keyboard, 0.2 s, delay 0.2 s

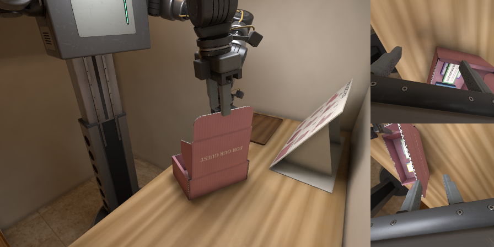R 74 176 439, 12 99 6, 40 1 -92, 40. L 136 382 673, 7 100 3, 40 0 -92, 110. Base. Camera 488, -1 45 90, 100 3 0

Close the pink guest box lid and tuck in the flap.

-
